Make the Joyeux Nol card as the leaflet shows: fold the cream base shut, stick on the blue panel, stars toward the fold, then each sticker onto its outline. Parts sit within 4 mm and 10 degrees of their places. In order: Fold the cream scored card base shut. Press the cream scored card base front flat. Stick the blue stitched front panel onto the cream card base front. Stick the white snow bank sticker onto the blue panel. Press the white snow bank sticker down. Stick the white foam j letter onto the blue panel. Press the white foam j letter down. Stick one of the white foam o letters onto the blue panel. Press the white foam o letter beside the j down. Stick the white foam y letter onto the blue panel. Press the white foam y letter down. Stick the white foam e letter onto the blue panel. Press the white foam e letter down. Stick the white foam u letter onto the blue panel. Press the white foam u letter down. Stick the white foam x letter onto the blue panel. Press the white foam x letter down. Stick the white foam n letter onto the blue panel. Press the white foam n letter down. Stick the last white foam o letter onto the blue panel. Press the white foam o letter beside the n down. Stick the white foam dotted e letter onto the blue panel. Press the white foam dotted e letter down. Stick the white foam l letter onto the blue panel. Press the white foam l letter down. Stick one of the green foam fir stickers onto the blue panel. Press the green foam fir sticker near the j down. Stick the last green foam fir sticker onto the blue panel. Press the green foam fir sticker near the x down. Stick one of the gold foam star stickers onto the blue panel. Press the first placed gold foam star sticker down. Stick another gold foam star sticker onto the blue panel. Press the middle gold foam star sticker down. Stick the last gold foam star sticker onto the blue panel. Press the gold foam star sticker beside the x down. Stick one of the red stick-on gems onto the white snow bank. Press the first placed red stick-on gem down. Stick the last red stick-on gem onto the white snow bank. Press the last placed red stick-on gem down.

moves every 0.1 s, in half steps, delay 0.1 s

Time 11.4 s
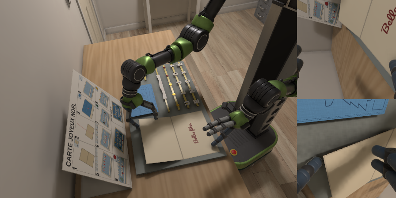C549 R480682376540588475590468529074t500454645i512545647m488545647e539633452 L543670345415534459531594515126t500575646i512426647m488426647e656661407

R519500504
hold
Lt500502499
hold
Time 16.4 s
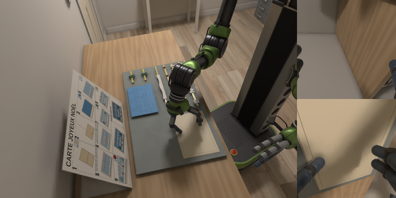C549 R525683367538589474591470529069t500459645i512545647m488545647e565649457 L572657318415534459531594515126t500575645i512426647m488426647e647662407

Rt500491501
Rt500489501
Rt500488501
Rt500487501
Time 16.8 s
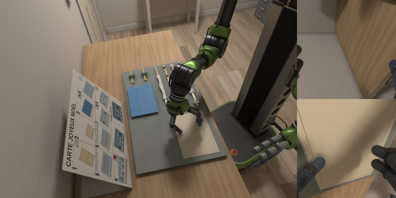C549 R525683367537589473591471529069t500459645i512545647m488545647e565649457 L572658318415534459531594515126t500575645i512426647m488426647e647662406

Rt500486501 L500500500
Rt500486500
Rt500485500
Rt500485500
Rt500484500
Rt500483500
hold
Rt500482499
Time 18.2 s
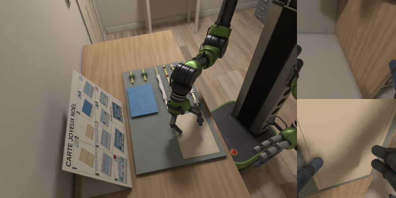C549 R525683367537589473591471529073t500455646i512545647m488545647e565649457 L571658318415534459531594515126t500575645i512426647m488426647e647662406

hold
Rt500480498
Rt500480498
R499518502t500475497i500505500m500505500
R499504502t500465494i500513500m500513500
R495486504t500458491i500521500m500521500
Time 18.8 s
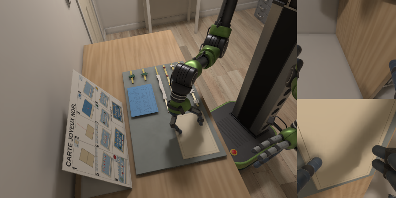C549 R526683367537589473591471529079t500452646i512548647m488548647e565650457 L571658318415534459531594515126t500575645i512426647m488426647e647662406

R481472516t500457487i500520500m500520500
R463458528502500497500t500485497
R442460547505500503500t500505505i500509499m500509499
R426472563510502514500t500514509
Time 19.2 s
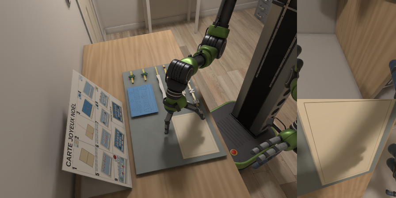C549 R521678369539589475591469529126t500410637i512570647m488570647e563649456 L570658317415535460531594515126t500575645i512426647m488426647e647662406

R417486568515504523500t500512506i500503500m500503500
R416494566519504528500t500507503
R419498562522504531500
R423502560523506533500
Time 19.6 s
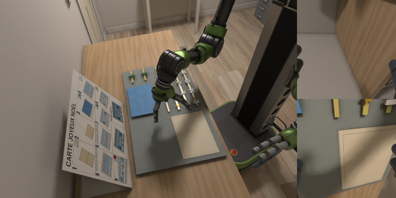C549 R506676381526595483595479524126t500424645i512574646m488574646e560648458 L571658317415534459531594515126t500575645i512426647m488426647e647662406

R421504562523506533500
R419508565521506532500
R415514567517504527500
R414520566513502519500
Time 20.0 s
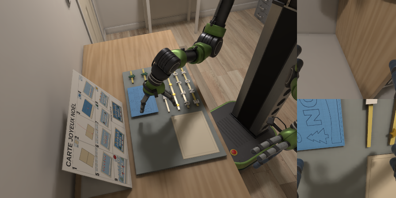C549 R492677392507600495598494519126t500425645i512574647m488574647e559648459 L571658317415534460531594515126t500575645i512426647m488426647e647662406

R420524561
R434526551
R453524538500500503500
R469520527
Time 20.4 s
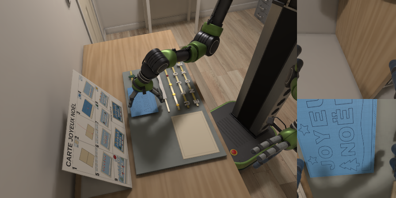C549 R478681402501600500598499518126t500425645i512574647m488574647e556648463 L571658317415534460531594515126t500575645i512426647m488426647e647662406

R484512516
hold
hold
hold
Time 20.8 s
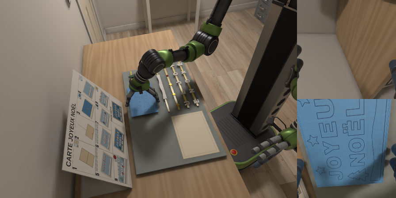C549 R475683405500600500598500518126t500425645i512574647m488574647e555649464 L571658317415534459531594515126t500575645i512426647m488426647e647662406

R502506501
R502514504
R502520504
R502522504
R502514501
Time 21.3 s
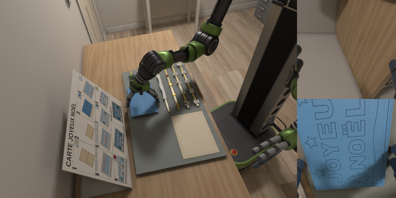C549 R475685405500600500598500518126t500425645i512574647m488574647e555649465 L571658317415534459531594515126t500575645i512426647m488426647e647662406

hold
hold
Rt500505500i500496500m500496500
Ri500495500m500495500
Rt500505500i500495500m500495500
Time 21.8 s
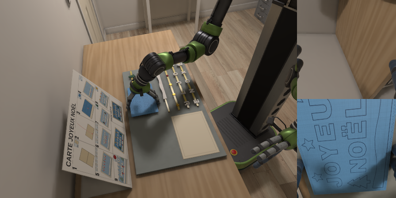C549 R475687405500600500598500518126t500426645i512574647m488574647e555649465 L571658317415534459531594515126t500575645i512426647m488426647e647662406

Rt500500501i500495500m500495500
Rt500504502i500497501m500497501
Rt500507503i500496502m500496502
Rt500508502i500497502m500497502
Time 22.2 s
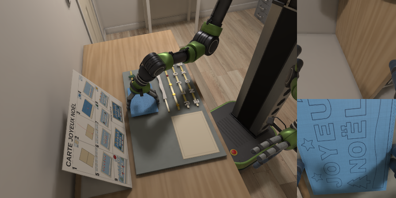C549 R475687405500600500598500518126t500427645i512570646m488570646e555649465 L571658317415534459531594515126t500575645i512426647m488426647e647662406

Ri500496502
Rm500495501
R502494501
R502488501
R506476499
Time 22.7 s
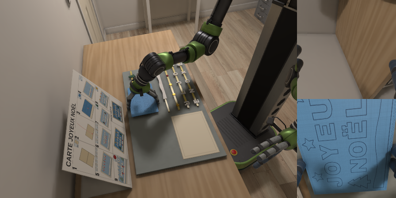C549 R475687405500600500598500518125t500429645i512571647m488571646e555649465 L571658317415534459531594515126t500575645i512426647m488426647e647662406

R515466493
R531466480
R550472467
R571480452
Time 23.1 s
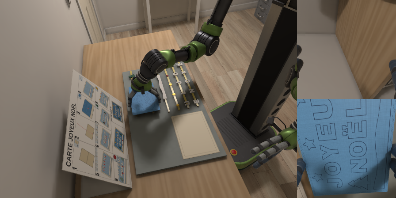C549 R478682403500600500598500518125t500429645i512571647m488571646e556649464 L571658317415534459531594515126t500575645i512426647m488426647e647662406

R585484443
R592490436
R599494433500502500500
R600498432
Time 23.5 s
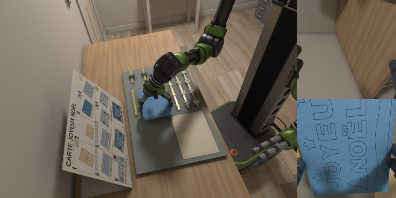C549 R493679392500600500598500518125t500429645i512571647m488571646e561650461 L571658317415534459531594515126t500575645i512426647m488426647e647662406

R600500432
R600502432
R599504433
R593508439
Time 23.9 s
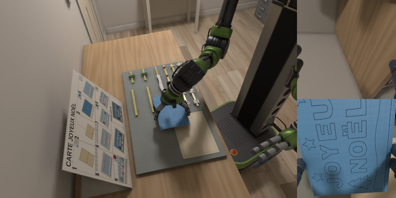C549 R510680379499600500598501517125t500429645i512571647m488571646e567649456 L571658317415534459531594515126t500575645i512426647m488426647e647662406

R584512444
R570512454
R558514463
R544514473
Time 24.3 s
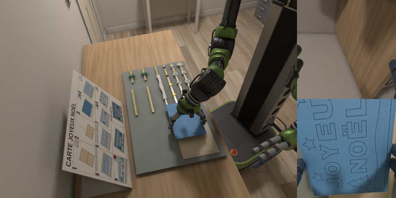C549 R524682369499600500598501517125t500429645i512571647m488571646e572648451 L571658317415534459531594515126t500575645i512426647m488426647e647662406

R531512480t500505501i500495501m500494502
R518506488
R508502496
hold
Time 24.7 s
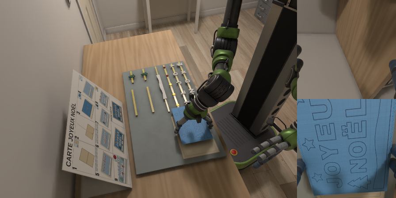C549 R529684366499600500598500517125t500429645i512570646m488570646e574647449 L571658317415534459531594515126t500575645i512426647m488426647e647662406

hold
hold
R503500485
R506502467500502500500
R509506453
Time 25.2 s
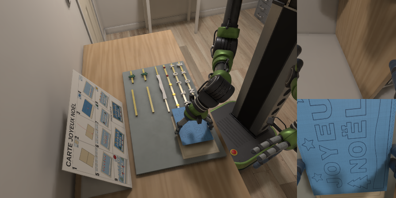C549 R530684364500600500598500517125t500428645i512570646m488570646e574647448 L571658317415534459531594515126t500575645i512426647m488426647e647662406

R510506451
R508508464
R504506481
R502504494498500499500
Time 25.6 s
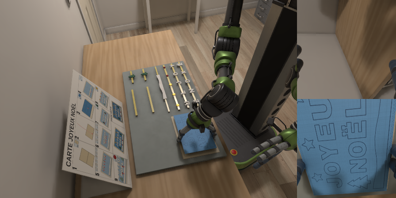C549 R531686356500600501599500517125t500428645i512570646m488570646e574642441 L571658317415534459531594515126t500575645i512426647m488426647e647662406

hold
R500500503
hold
hold
Rt500503501i500498501m500497501
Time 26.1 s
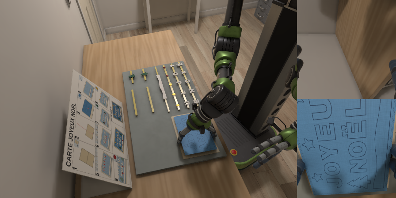C549 R531687355500600500599500517125t500428645i512570646m488570646e574642440 L571658317415534460531594515126t500575645i512426647m488426647e647662406

Rt500499500i500500501m500500501
Rt500498500i500502500m500502500
Rt500497500i500503500m500503500
Rt500497500m500503500
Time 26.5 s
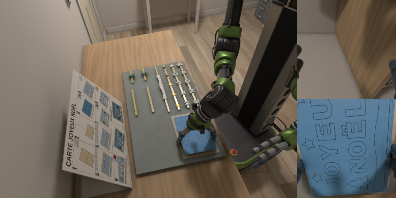C549 R531687355500600500599500517126t500426644i512572647m488572646e574642440 L571658317415534459531594515126t500575645i512426647m488426647e647662406

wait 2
Rt500500501
R500494503t500501501
R500488503
R500482503
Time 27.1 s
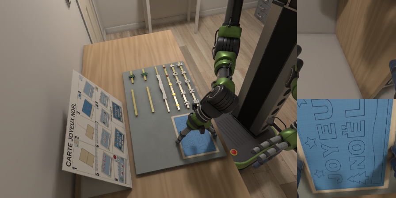C549 R531686355500600500599500517126t500424645i512574646m488575646e574642440 L571658317415534459531594515126t500575645i512426647m488426647e647662406

R500480503
R500484503
R500490503
hold
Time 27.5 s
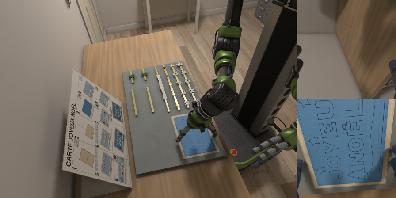C549 R531683355500600500599500517126t500425645i512574646m488575646e574642440 L571658317415534459531594515126t500575645i512426647m488426647e647662406

hold
Rm500499500
hold
Rt500509500i500491500m500491500
R499498504501500498500t500512500i500488500m500488500
R500498507t500512500i500489500m500488500
R499498509t500511500i500489500m500489500
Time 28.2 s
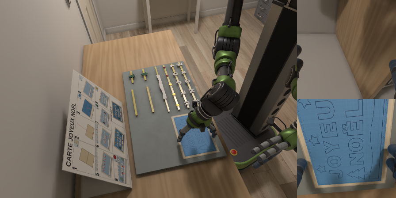C549 R531683356500600500599500517117t500432646i512566647m488566647e573641440 L571658317415534459531594515126t500575645i512426647m488426647e647662406

R499498512t500511500i500489500m500489500
R498498516t500503500i500497500m500498500
R499498519t500514501i500490501m500489501
R498500520t500502500i500499500m500499500
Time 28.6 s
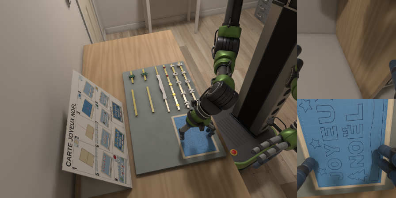C549 R531683357501600501599499517093t500444646i512555647m488554647e573642441 L571658317415534460531594515126t500575645i512426647m488426647e647662406

R496500519t500512500i500490500m500490500
R496500519t500498499i500500499m500501499
R497502518t500508500i500494500m500494500
R498504516t500495500i500503500m500503500
